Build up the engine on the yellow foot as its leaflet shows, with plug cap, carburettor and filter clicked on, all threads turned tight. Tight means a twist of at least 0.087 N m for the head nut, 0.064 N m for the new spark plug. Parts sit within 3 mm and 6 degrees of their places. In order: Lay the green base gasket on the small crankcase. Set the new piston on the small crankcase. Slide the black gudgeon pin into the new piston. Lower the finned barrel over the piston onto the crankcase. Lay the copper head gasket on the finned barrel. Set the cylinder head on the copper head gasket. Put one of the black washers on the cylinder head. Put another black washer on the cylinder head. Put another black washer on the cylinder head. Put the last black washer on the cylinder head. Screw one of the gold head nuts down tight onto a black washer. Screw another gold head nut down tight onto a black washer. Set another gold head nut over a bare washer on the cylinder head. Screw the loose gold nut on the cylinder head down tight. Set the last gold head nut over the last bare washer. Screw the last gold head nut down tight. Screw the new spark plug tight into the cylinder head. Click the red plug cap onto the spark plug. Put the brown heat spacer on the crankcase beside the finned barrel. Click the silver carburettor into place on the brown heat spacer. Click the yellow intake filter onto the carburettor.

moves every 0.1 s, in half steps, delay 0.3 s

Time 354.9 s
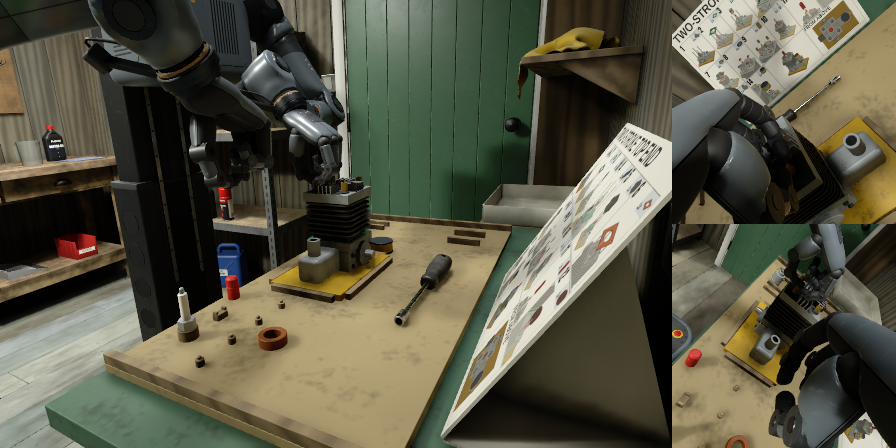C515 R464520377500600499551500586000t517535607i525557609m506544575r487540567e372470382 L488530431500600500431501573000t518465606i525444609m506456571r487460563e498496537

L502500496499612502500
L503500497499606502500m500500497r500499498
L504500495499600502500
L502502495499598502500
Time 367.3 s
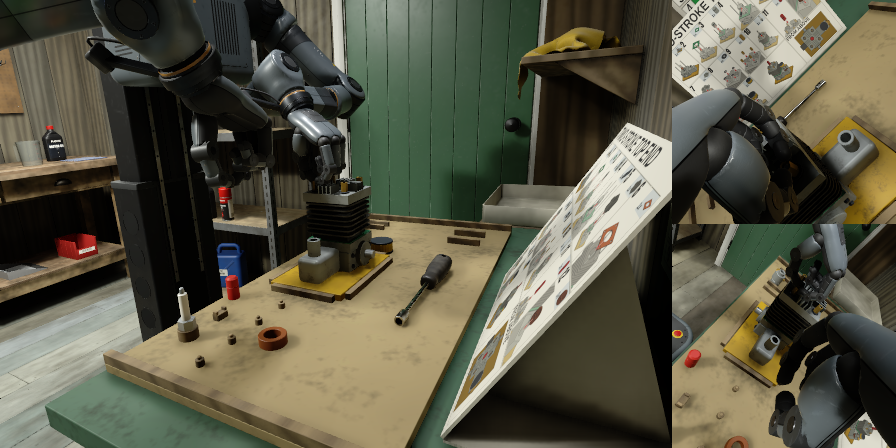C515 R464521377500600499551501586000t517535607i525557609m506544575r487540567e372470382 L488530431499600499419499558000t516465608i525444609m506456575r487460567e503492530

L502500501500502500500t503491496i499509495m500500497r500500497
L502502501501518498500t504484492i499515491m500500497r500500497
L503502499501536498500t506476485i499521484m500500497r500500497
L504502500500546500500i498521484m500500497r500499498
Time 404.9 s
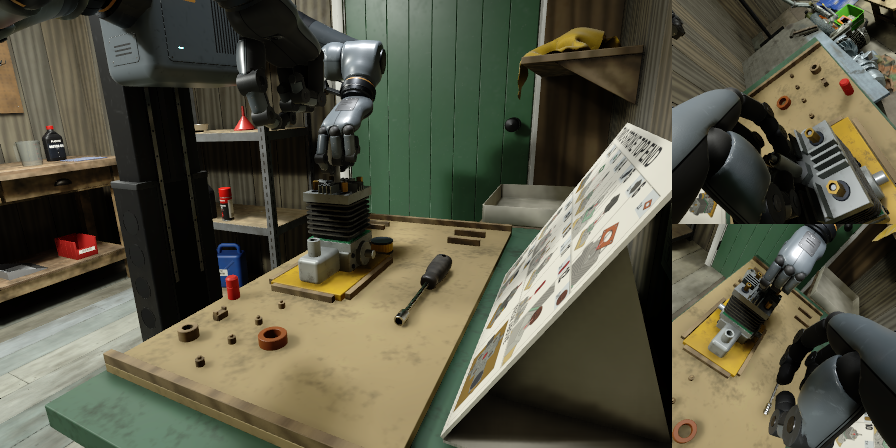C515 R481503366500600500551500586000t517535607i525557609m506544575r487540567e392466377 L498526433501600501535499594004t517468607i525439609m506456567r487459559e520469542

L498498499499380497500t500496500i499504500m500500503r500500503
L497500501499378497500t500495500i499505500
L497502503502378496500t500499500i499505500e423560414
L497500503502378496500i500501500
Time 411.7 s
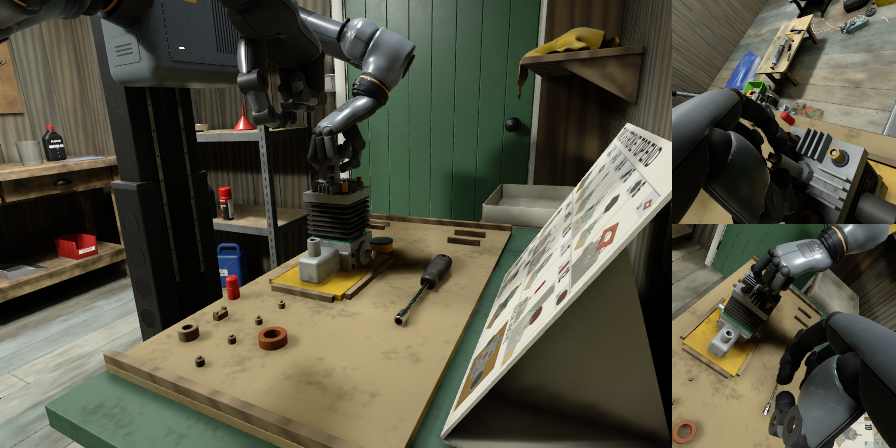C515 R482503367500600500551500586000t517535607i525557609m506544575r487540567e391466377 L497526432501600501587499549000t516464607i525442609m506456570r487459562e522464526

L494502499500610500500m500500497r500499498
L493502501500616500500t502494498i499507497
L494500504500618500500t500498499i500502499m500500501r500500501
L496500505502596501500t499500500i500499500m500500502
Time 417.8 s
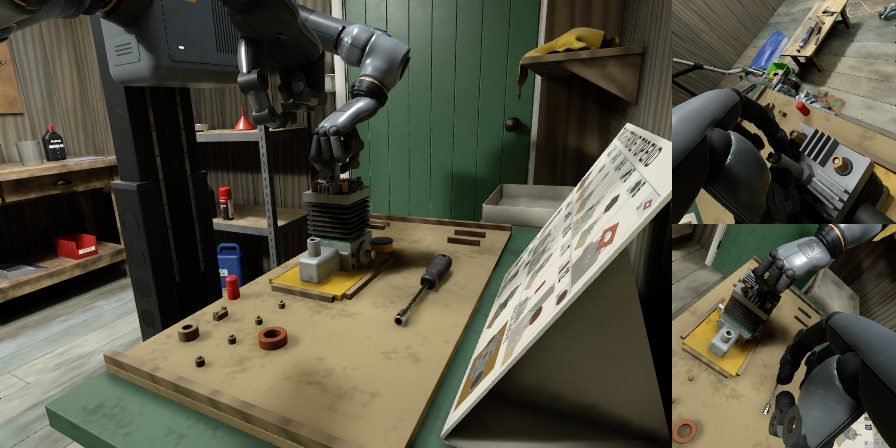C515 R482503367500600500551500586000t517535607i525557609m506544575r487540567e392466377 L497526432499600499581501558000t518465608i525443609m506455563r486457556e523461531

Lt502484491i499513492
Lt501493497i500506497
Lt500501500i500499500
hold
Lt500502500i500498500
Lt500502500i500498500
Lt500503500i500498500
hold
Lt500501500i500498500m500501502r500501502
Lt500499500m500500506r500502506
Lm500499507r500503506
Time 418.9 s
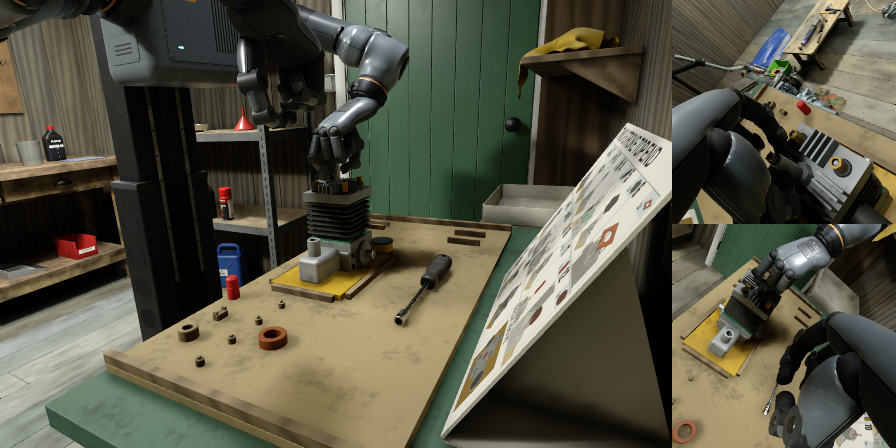C515 R481503367500600500551500586000t517535607i525557609m506544575r487540567e392466377 L497526432500600499581501558005t517469608i525440609m506455563r486457556e523461531

L500498500m500500506r500502506
Lm500500505r500501505
Rt500498500i500502500 Lm500501504
R494510508t500493500i501507500 L500492500
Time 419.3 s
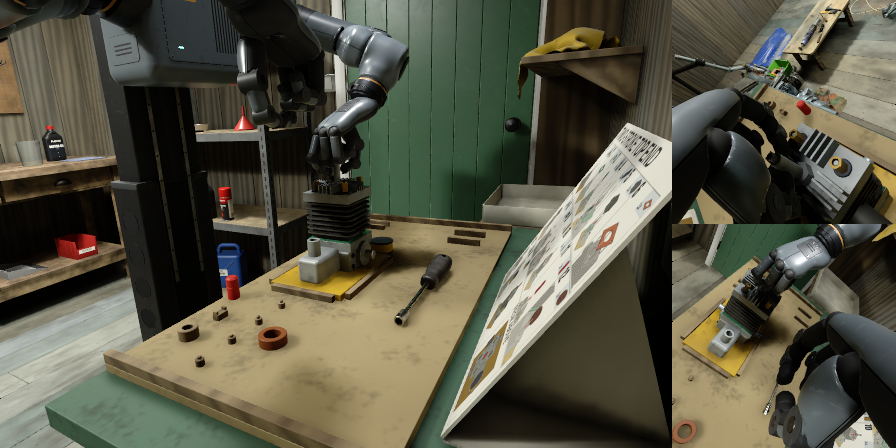C515 R481503367500600500551500586000t517535607i525557609m506544575r487540567e392466377 L497526432500600499581501558005t517468608i525438609m506455570r487460563e523461531

R487526518t500489500i501511500 L500482500m500500502
R473552534t500491501 L506464505r500500501
R460572548t500495500 L518448513500498500500
R453586560 L541442534500492500500
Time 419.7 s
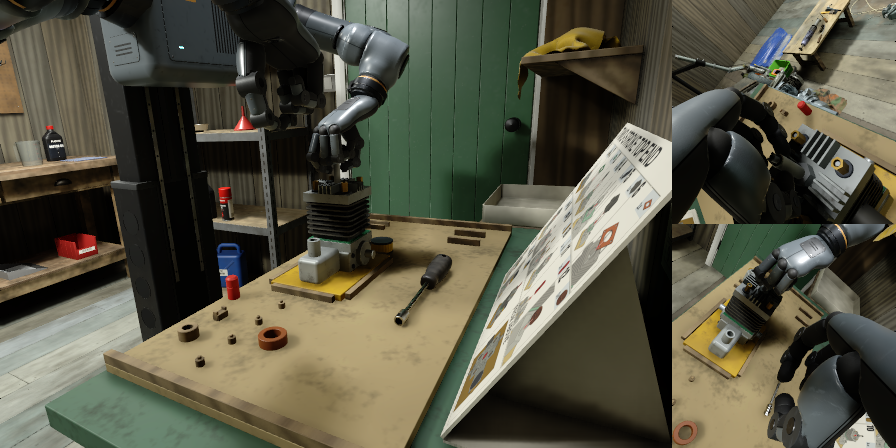C515 R480506368500600500551500586008t517529607i526564609m506544575r487540567e390467377 L497525432500600499581501558004t517468608i525438609m506456574r487460566e524461531

R450594565 L565446556500486500500i500501499
R451596568 L580456574502480501500e504458583
R452594566 L589466585502476501500e496458591
R452596566 L594472587500474500500e489460587
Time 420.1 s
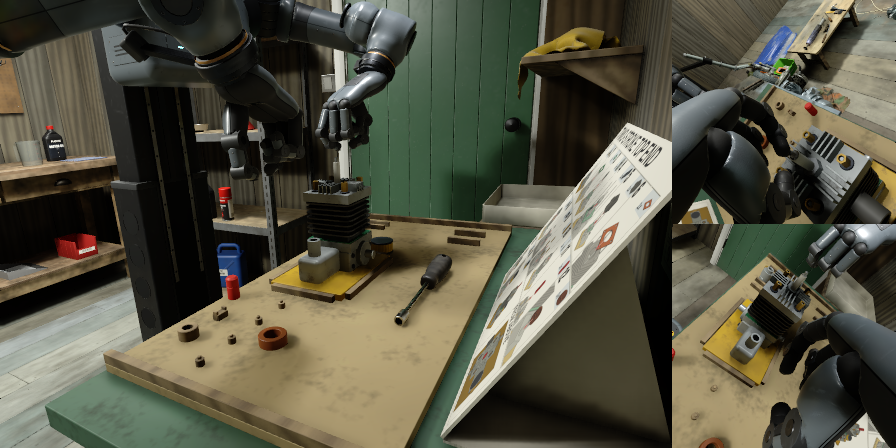C515 R472521378500600500551500586015t517524607i526569609m506544575r487540567e381472381 L503514437500600499579500561005t517468608i525438609m506456575r487460567e525456536

R451596563 L592476586502472501500
R452592562 L592478582503472499500
R454586558 L590482577503474499500
R466568546 L572486559502480501500
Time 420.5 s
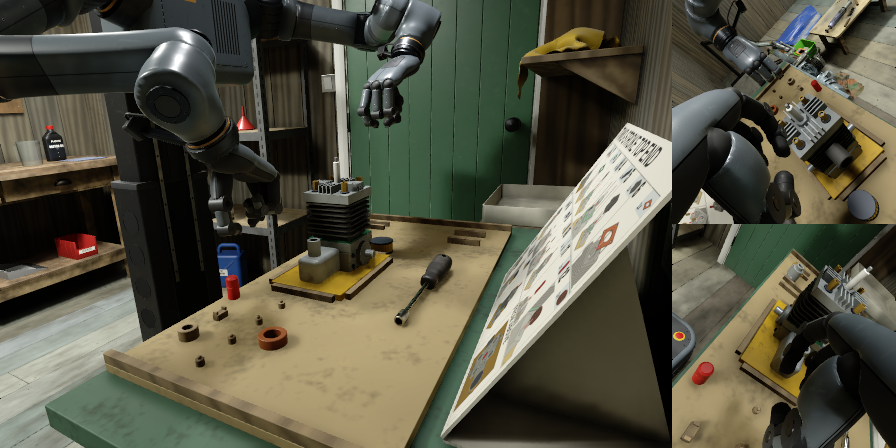C515 R462542392500600499551501586015t517524607i526569609m506544575r487540567e369478387 L523507455500600499567501575004t517468608i525439609m506456575r487460567e524448555

R477548531 L551490539500488500500
R487524514 L527496519500494500500
R494508504
hold
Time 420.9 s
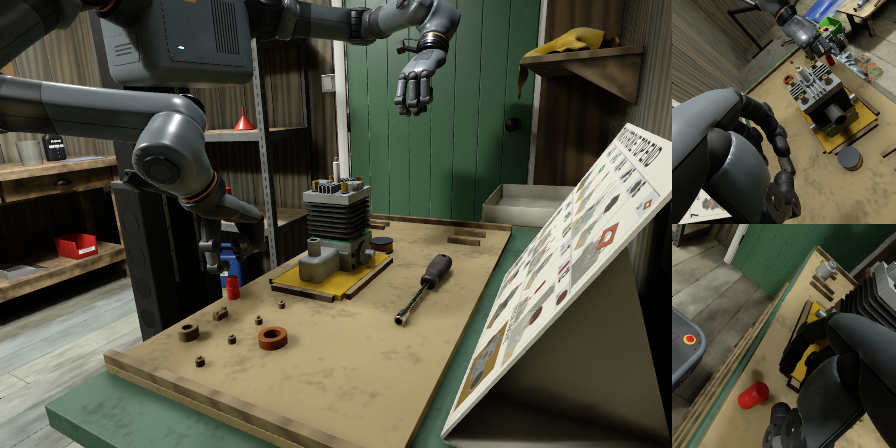C515 R454558403500600499551501586015t517524607i526569609m506544575r487540567e362482394 L540504469500600500553500585004t517468608i525439609m506456575r487460567e520442568

R500500500
hold
hold
hold
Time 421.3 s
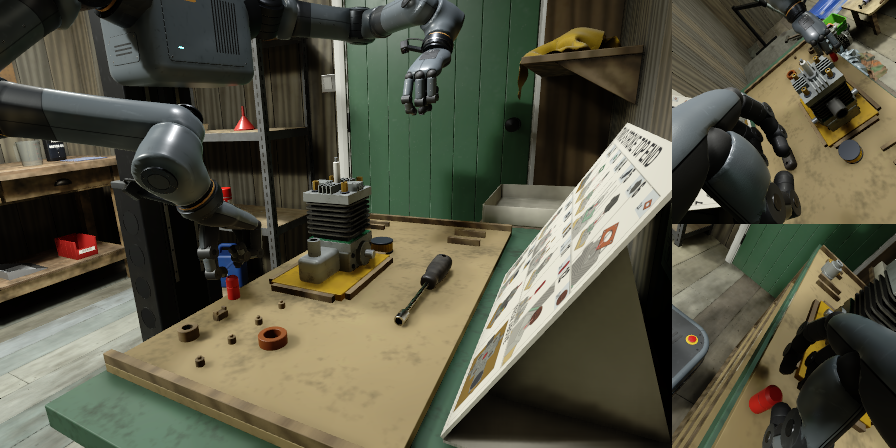C515 R452560404500600499551501586015t517524607i526569609m506544575r487540567e361483395 L542503471500600500551500586004t517468608i525439609m506456575r487460567e519442569

L501502503
hold
hold
hold
R500508500
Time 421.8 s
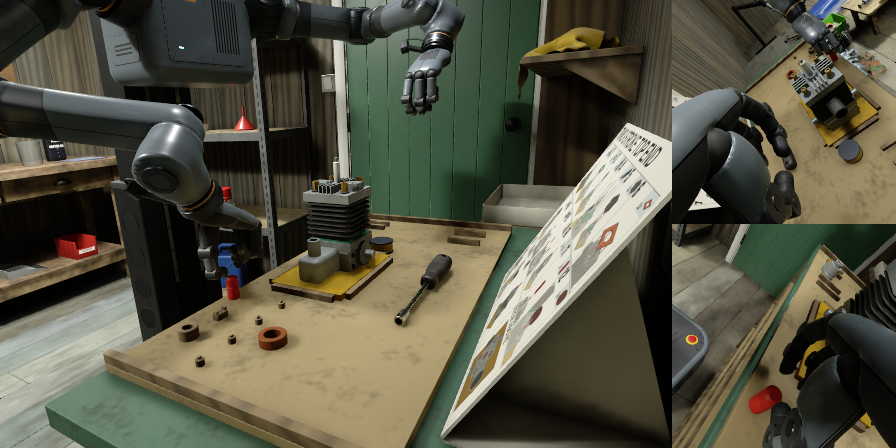C515 R452560405500600499551501586015t517524607i526569609m506544575r487540567e361483395 L542504471500600500551500586004t517468608i525439609m506456575r487460567e519442569

R500518500
R500522500
R500522500
R498520499
R500516500
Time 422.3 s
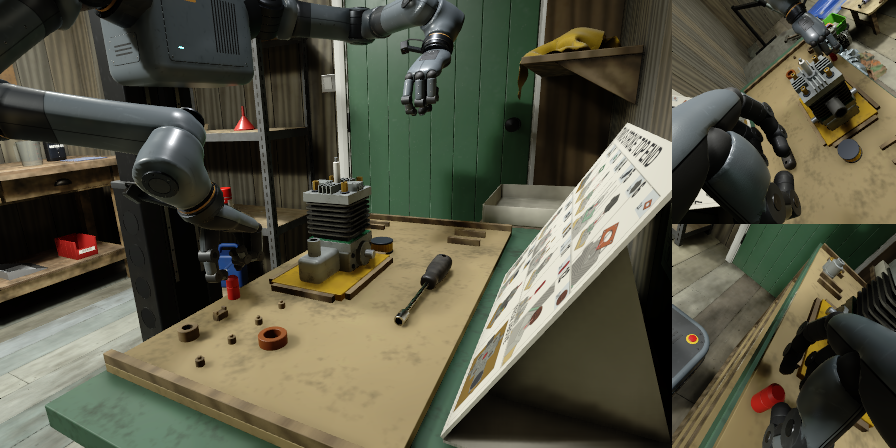C515 R452562405500600499551501586015t517524607i526569609m506544575r487540567e362484396 L542504471500600500551500586004t517468608i525439609m506456575r487460567e519442569

hold
R500502500
hold
Rt500505500i500495500
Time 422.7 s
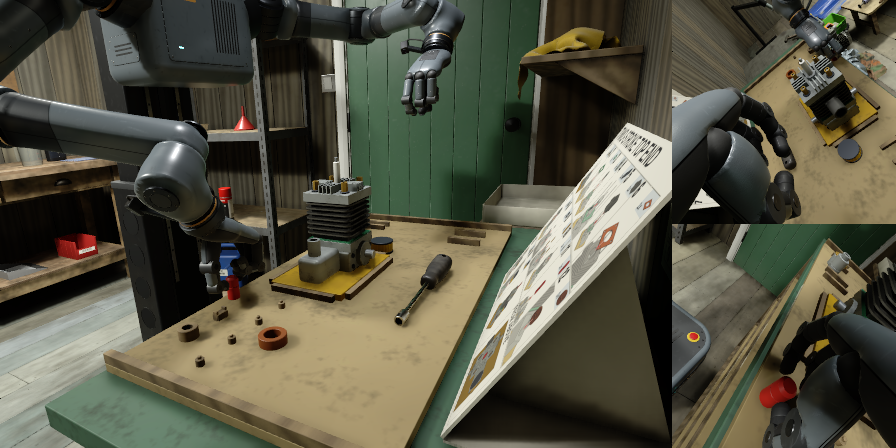C515 R452567404500600500551501586015t517524607i526569609m506544575r487540567e363486397 L542504471500600500551500586004t517468608i525439609m506456575r487460567e519442569

hold
Ri500495500
Ri500495500
Rt500501500i500495500
Rt500497500i500499500
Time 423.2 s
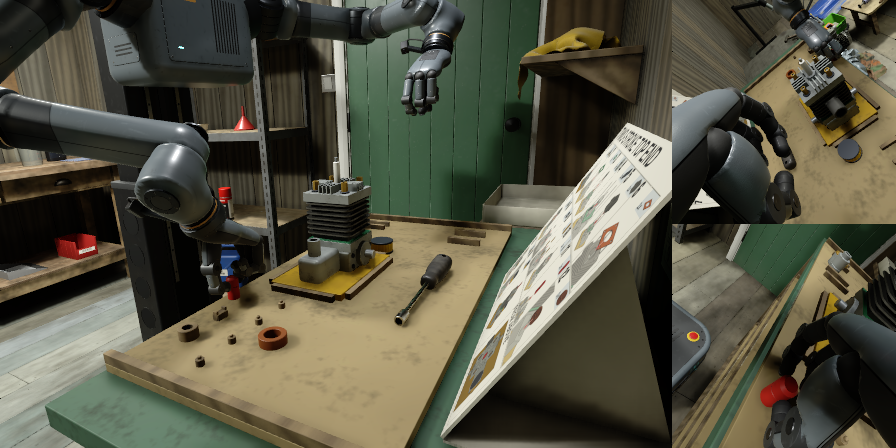C515 R452567404500600499551501586010t517528607i526565609m506544575r487540567e363485397 L542504471500600500551500586004t517468608i525439609m506456575r487460567e519442569

Rt500501499i500498498m500500499r500500499
Rt501506498i500495497m500500497r500500497
Rt501509497i499493496
Rt501507497m500500497r500500497
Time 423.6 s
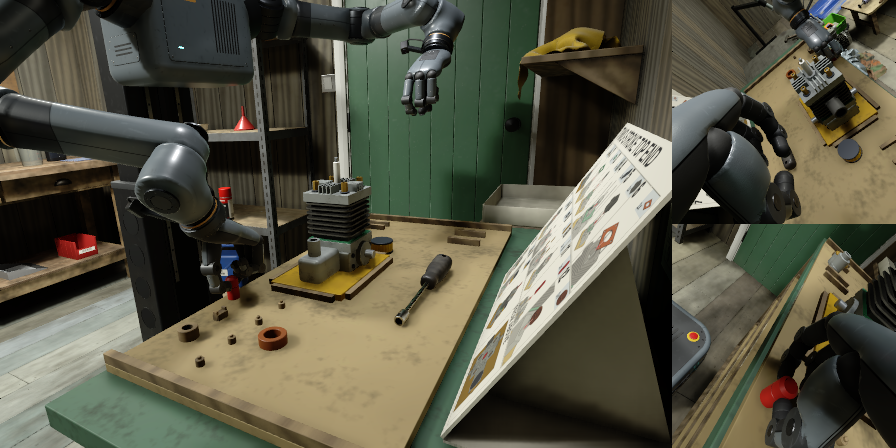C515 R452567404500600499551501586008t517528608i525561609m506544575r487540567e363485397 L542504471500600500551500586004t517468608i525439609m506456575r487460567e519442569

Rt501508497i499492497m500500497r500500497
Rm500500497r500500497
Rt502508498m500500497r500500497
Ri499491496m500500497r500500497
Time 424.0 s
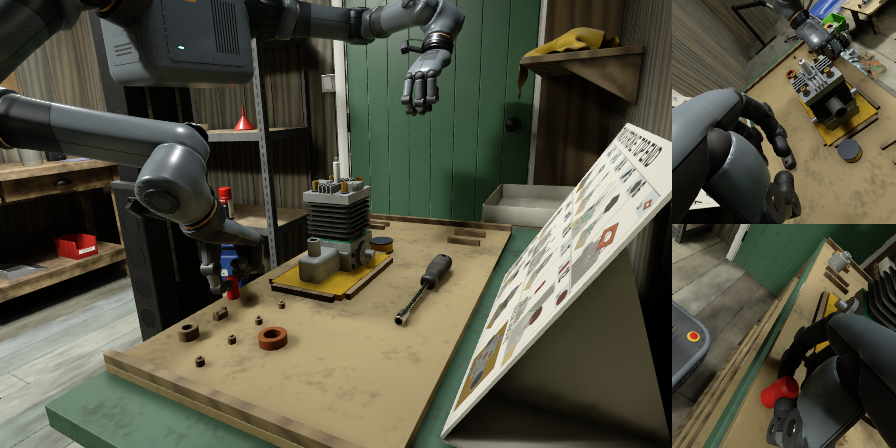C515 R452567404500600499551501586006t517530606i525560608m506544572r487540564e363485397 L542504471500600500551500586004t517468608i525439609m506456575r487460567e519442569

hold
R500496500t502508497m500500497r500501498
R501490503
R510476507
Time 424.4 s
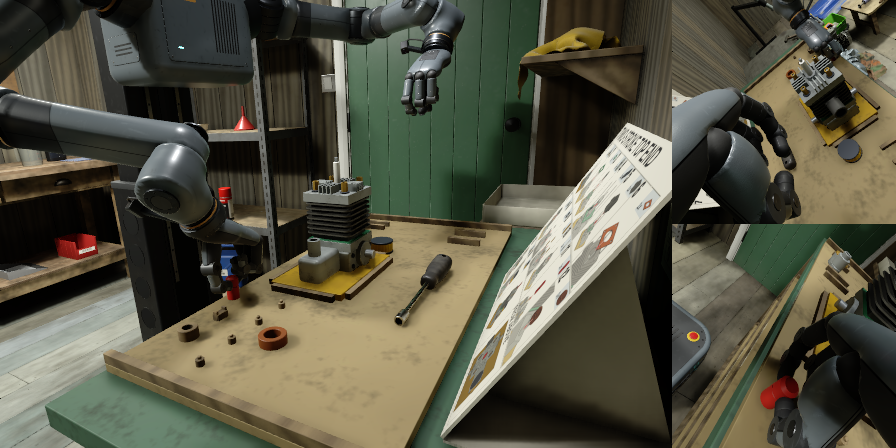C515 R452567404500600499551501586005t516530607i525560609m506544568r487540560e363485397 L542504471500600500551500586004t517468608i525439609m506456575r487460567e519442569

R522456514m500501498r500501499
R538434526
R553418538
R561406544
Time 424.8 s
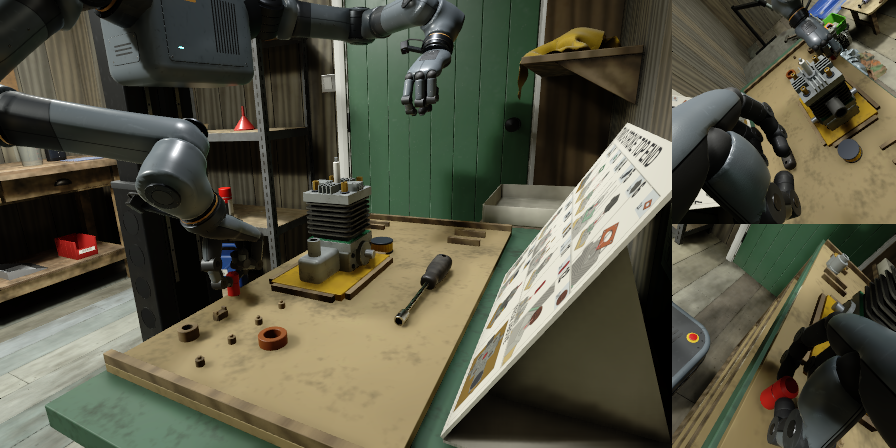C515 R453564405500600499551501586005t516530607i525560609m506544565r487541558e363485396 L542504471500600500551500586004t517468608i525439609m506456575r487460567e519442569

R563402544
R561400544
R560400543
R563402544
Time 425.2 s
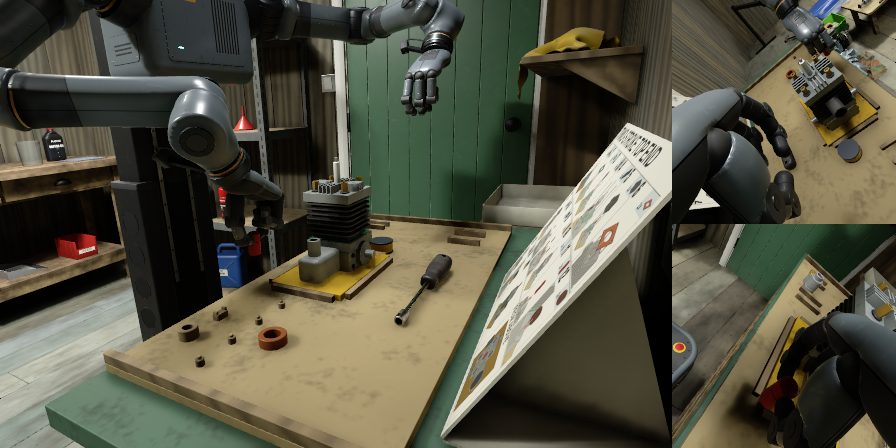C515 R464548412500600499551501586006t516530607i525560609m506545563r487542557e368484393 L542504471500600500551500586004t517468608i525439609m506456575r487460567e519442569

R568408544
R574422545
R583442545
R576464537
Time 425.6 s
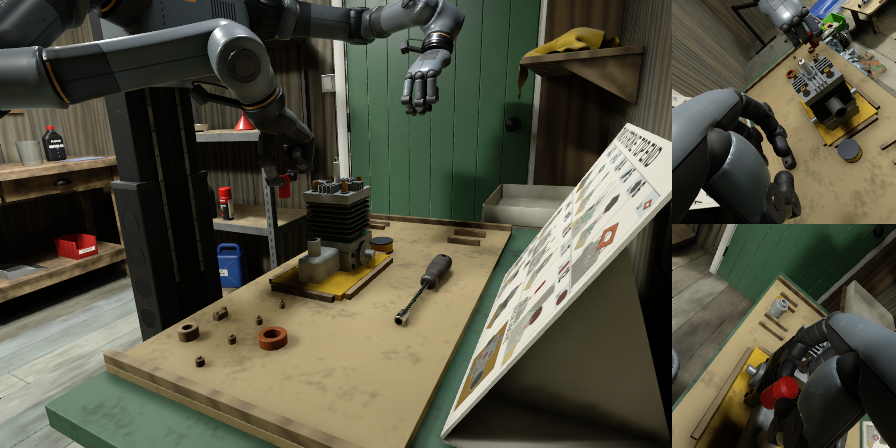C515 R477526422500600499551501586006t516530607i525560609m506545563r487542557e380485389 L542504471500600500551500586004t517468608i525439609m506456575r487460567e519442569

R557486524
R534498513
hold
R500500500
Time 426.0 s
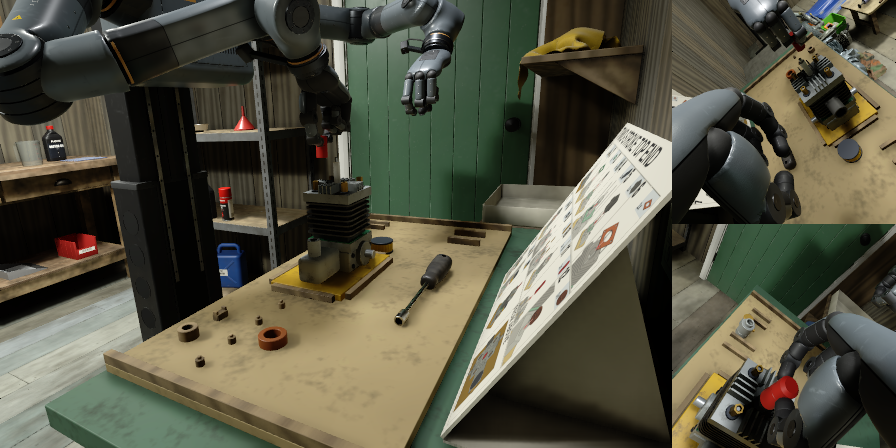C515 R494513431499600499551501586006t516530607i525560609m506545563r487542557e400485388 L542504471500600500551500586004t517468608i525439609m506456575r487460567e519442569

L498498499
R500500500
R500500500503500499500t504513495i499487492r500501500
R500502500506500496500t504517493i499484490
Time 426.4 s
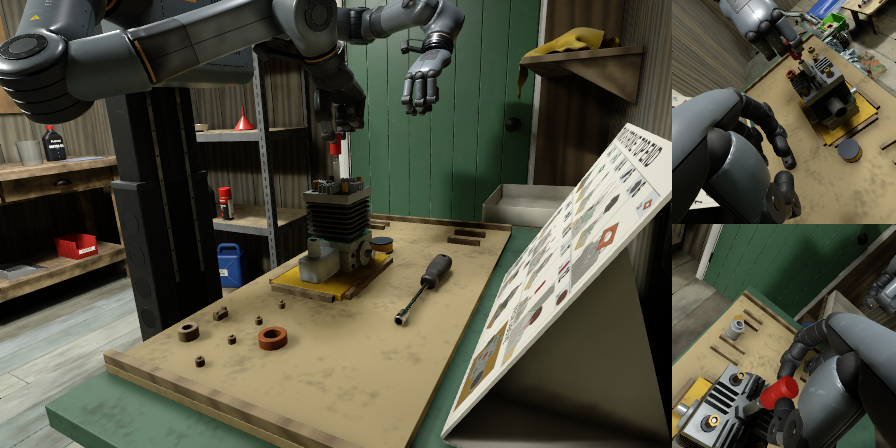C515 R498513433500600500551500586006t516530607i525560609m506545563r487542557e405485389 L542504471500600500551500586004t517468608i525439609m506456575r487460567e519442569

R498504499508500497500t504517492i499484489
R498508499505500498500t504518492i499482489
R500512500
R500512500r500500499
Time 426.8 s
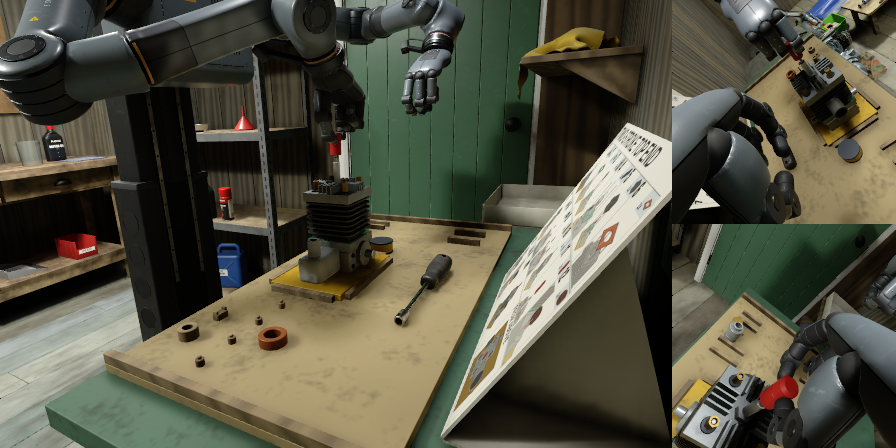C515 R498513433501600502551498586006t517530607i525560609m506545563r486543557e404485390 L542503471500600500551500586004t517468608i525439609m506456575r487460567e519442569

R500510500
R500510500
R500512500
R500512500
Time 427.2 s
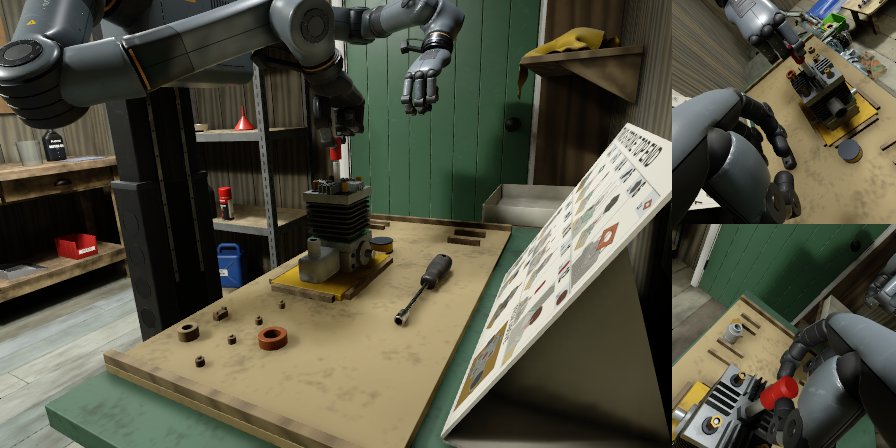C515 R498516433502600504551495586006t516530607i525560609m506545563r486543557e403486390 L542503471500600500551500586004t517468608i525439609m506456575r487460567e519442569

R500510500
R500510500
R499508502
hold
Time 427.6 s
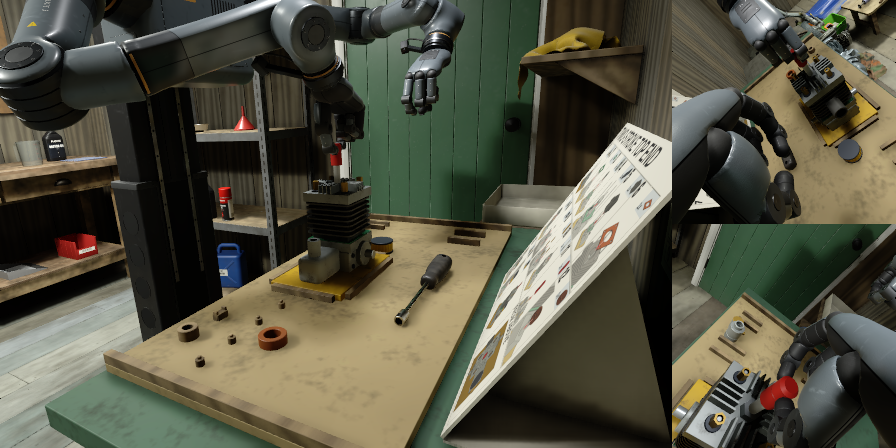C515 R498518433502600504551496586006t516530607i525560609m506545563r486543556e403487391 L542503471500600500551500586004t517468608i525439609m506456575r487460567e519442569

hold
hold
R500506500
R500510500
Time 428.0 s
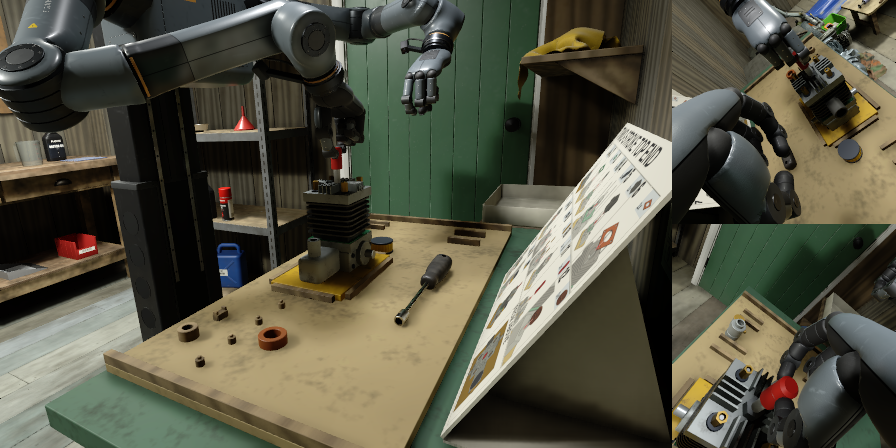C515 R498519433502600504551496586006t516530607i525560609m506545563r486543556e402487391 L542503471500600500551500586004t517468608i525439609m506456575r487460567e519442569

R498512499
R498516499
hold
R500514500
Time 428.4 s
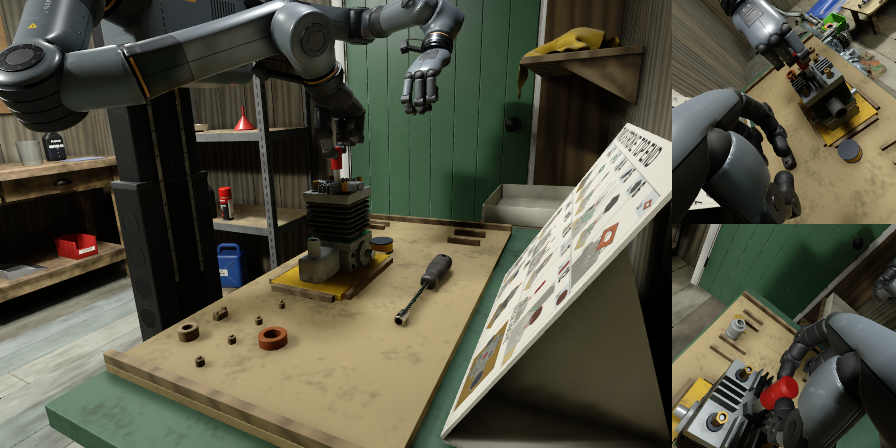C515 R498520433502600504551495586006t516530607i525560609m506545563r486543556e402487391 L542503471500600500551500586004t517468608i525439609m506456575r487460567e519441569

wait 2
R500508500
R500504500
R500500500
R500496500
R500496500
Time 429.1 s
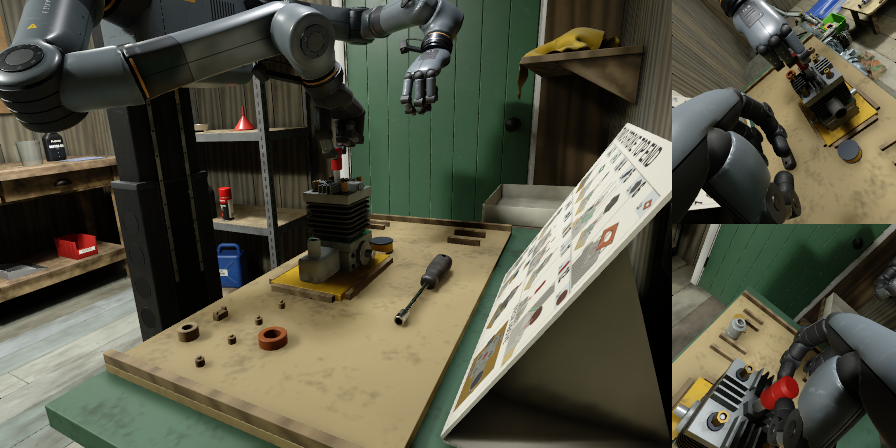C515 R498520433502600504551495586006t516530607i525560609m506545563r486543556e402487391 L542503471500600500551500586004t517468608i525439609m506456575r487460567e519442569

R500496500
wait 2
Rt502510496i499490494
Rt500500499i500499500
Rt500499500i500501500
Rt500498500i500502500
Rt500498500i500502500
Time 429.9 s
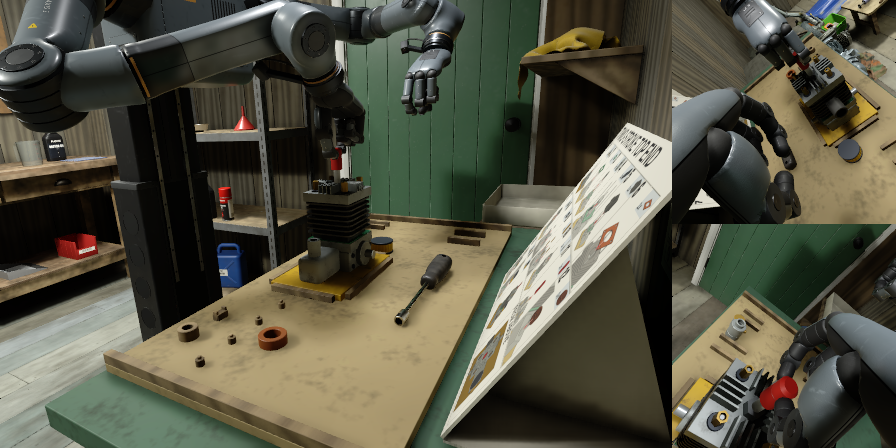C515 R498520433502600504551496586006t516530608i525560610m506545563r486543556e402487391 L542503471500600500551500586004t517468608i525439609m506456575r487460567e519441569

Rt500497499i500502499
Rt500497500i500503500
Rt500499500i500504499m500499504r500499503
R498498499t501501500m500499507r500499505
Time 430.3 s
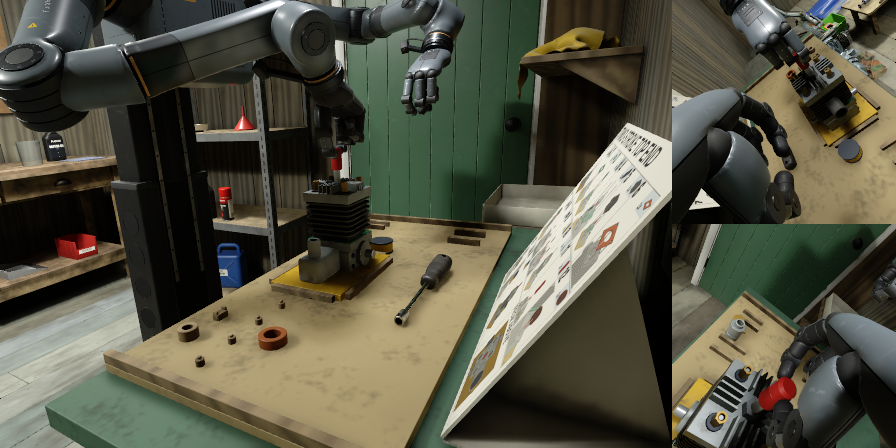C515 R498519433502600504551495586010t516527608i525562610m506545563r486543556e402487391 L542503471500600500551500586004t517468608i525439609m506456575r487460567e519441569

R498494499i500501499m500499507r500499505
R500490500t501501500m500500506r500499505
R500484500m500500504r500499505
R500482500m500500503r500499504
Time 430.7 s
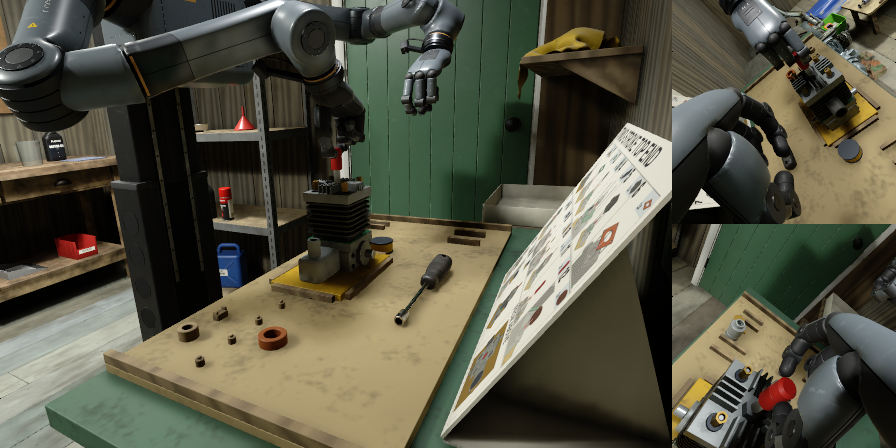C515 R498519433502600504551496586012t517526607i526566609m506544569r487542560e402487391 L542503471500600500551500586004t517468608i525439609m506456575r487460567e519442569

R500484500r500499503
R500488500
hold
hold
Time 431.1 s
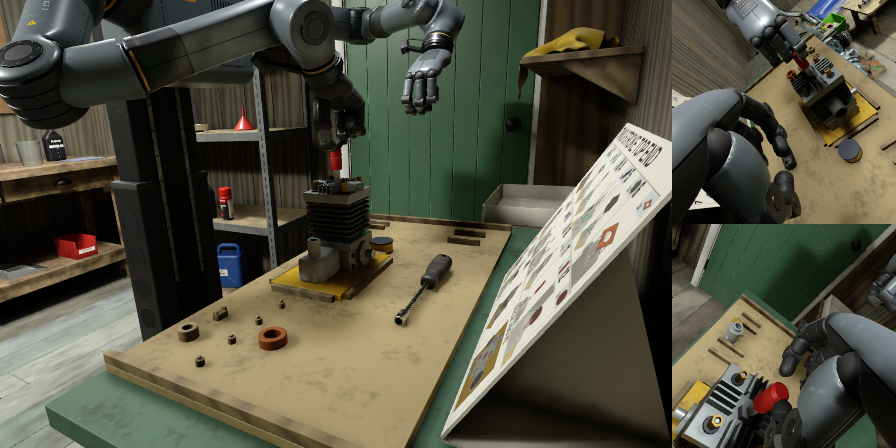C515 R498515433502600504551496586012t517527607i526566609m506543574r487540566e403486390 L542503471500600500551500586004t517468608i525439609m506456575r487460567e519442569

hold
Rt500500501i500501502
Rt500494508i501509510
Rt500480515i502523516
Rt500469513i503531512
Rt500469506i502525504
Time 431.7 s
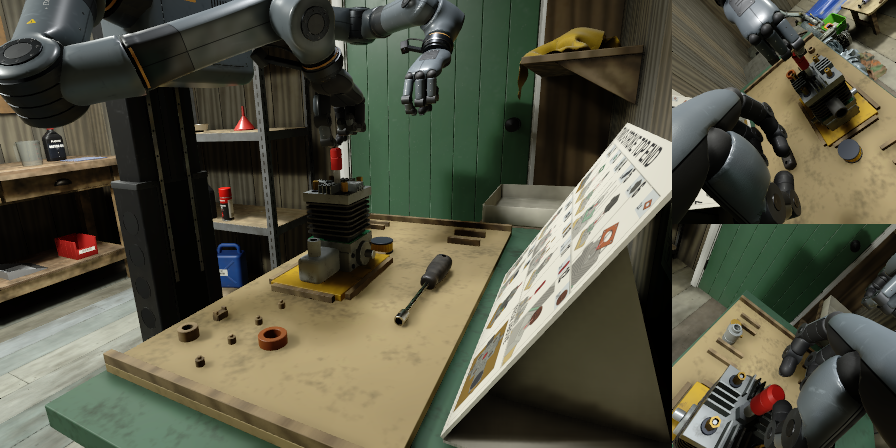C515 R498515433502600504551496586012t517527608i526566609m506543574r487540567e403486390 L542503471500600500551500586004t517468608i525439609m506456575r487460567e519442569

Rt500480500i501515499
hold
hold
hold
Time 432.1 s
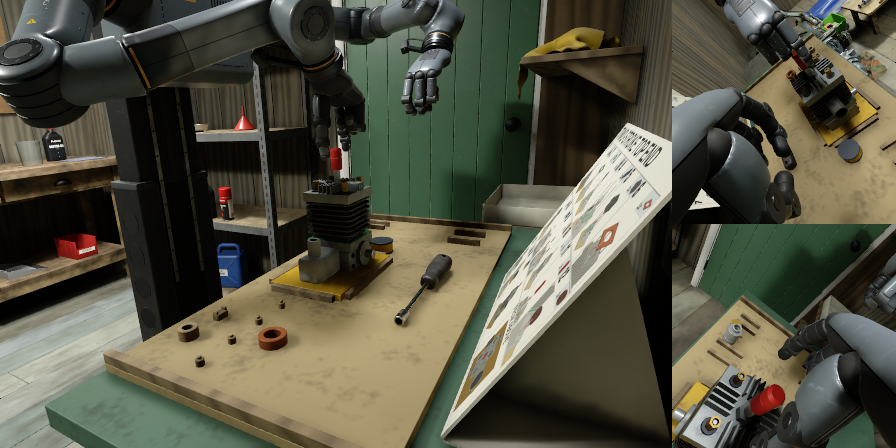C515 R498515433502600504551496586059t517496624i528600625m506543574r487540567e403486390 L542503471500600500551500586004t517468608i525439609m506456575r487460567e519442569

hold
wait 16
R510498487t500510502i500496501
R519500469500504500500t500516502i499490501
R521512439499506502500t500516501i499490500
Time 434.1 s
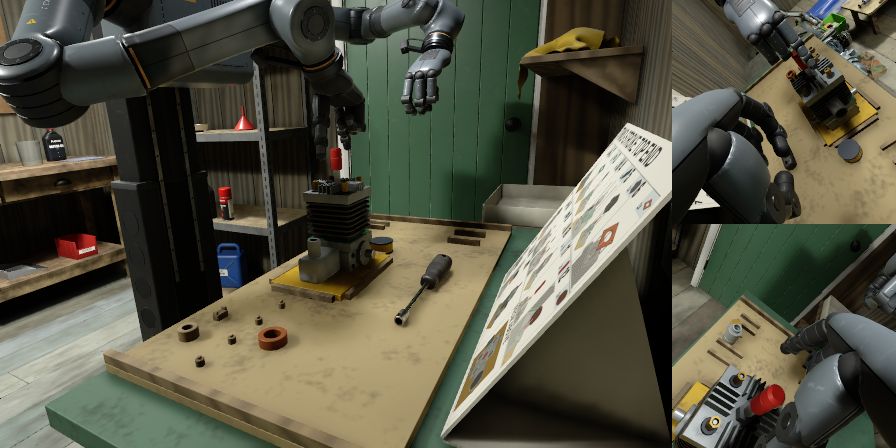C515 R498515433502600504551496586070t517488622i529604624m506543574r487540567e403486390 L542503471500600500551500586004t517468608i525439609m506456575r487460567e519442569

R515526414497508501500t500511500i499492499
R496544399497510501500t500510499i499492499
R474560393497512501500t500506500i499489500
R459568398498512499500t500506500i499489500
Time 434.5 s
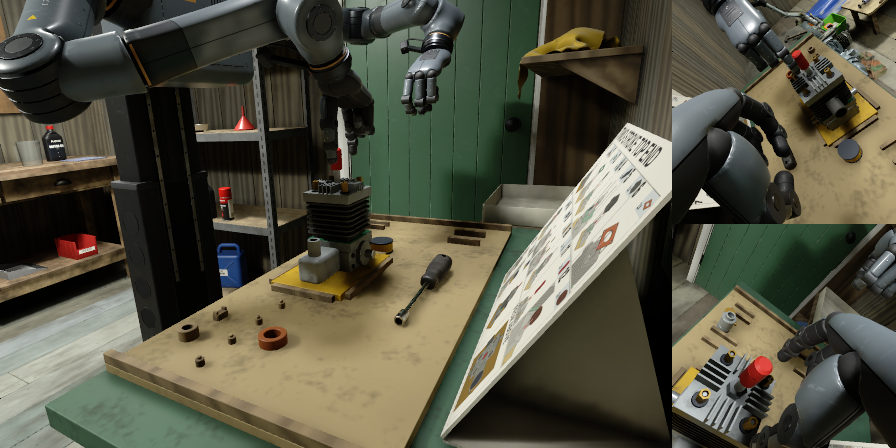C515 R502517421501600503554497584045t517505624i528591625m506543574r487540567e404484388 L542503471500600500551500586004t517468608i525439609m506456575r487460567e519441569

R452572403497510501500t500504500i500498500
R448576406497510501500t500515499i499490499m500500498r500501498
R447578410497510501500t500501500i500498500m500500501r500501500
R443582412497512501500t500504500i499491499m500500501
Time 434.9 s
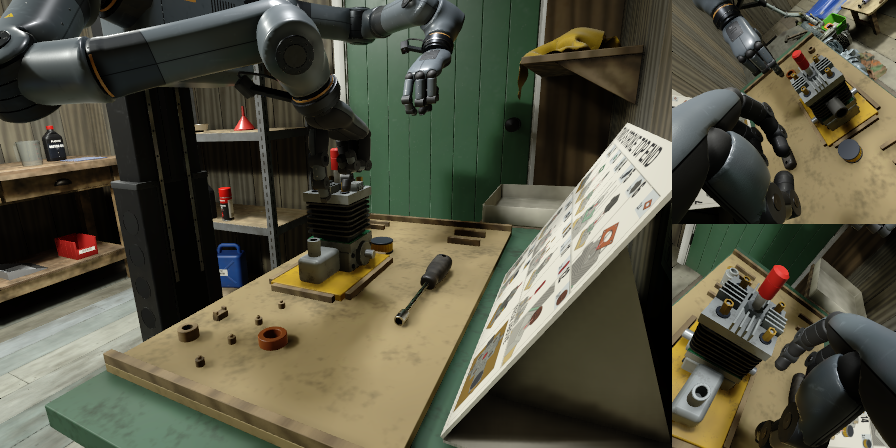C515 R496529401501600502560497580033t517512624i527580625m506543574r487540567e397484387 L542503471500600500551500586004t517468608i525439609m506456575r487460567e519442569

R443580417497512501500t500494500i500503500r500500501
R444580421497510501500
R448578430497508501500
R463560450499506502500
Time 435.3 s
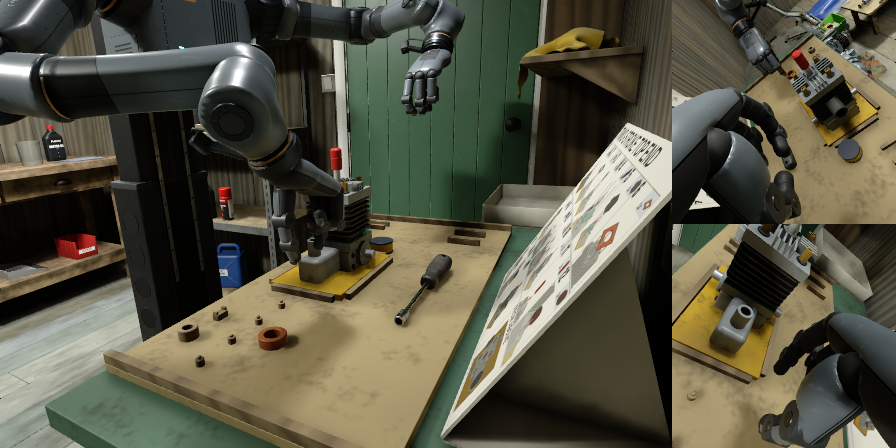C515 R482548380500600501567499574024t517518624i526574625m506543575r487541566e387485388 L542503471500600500551500586004t517468608i525439609m506456575r487460567e519442569

R477540469499506502500
R489518486
R495506496
R500500500
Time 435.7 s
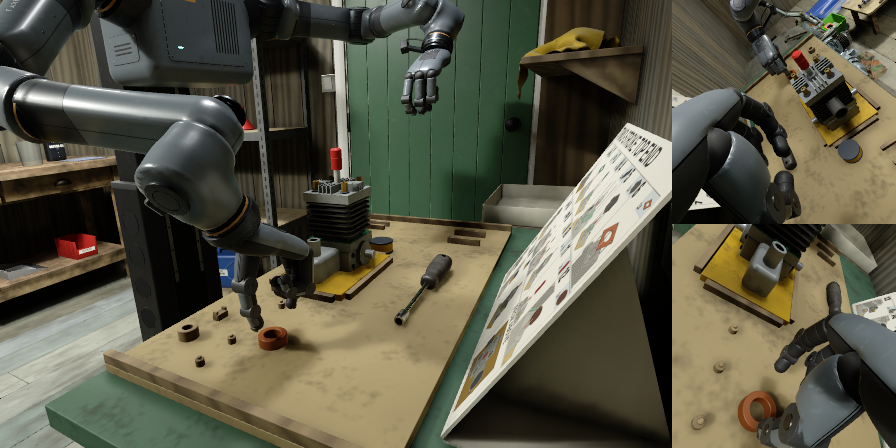C515 R474561368500600500571500570030t517514623i526578625m506543575r487541567e386486390 L542503471500600500551500586004t517468608i525439609m506456575r487460567e519441569

hold
R499502502
R500510500
R502520501
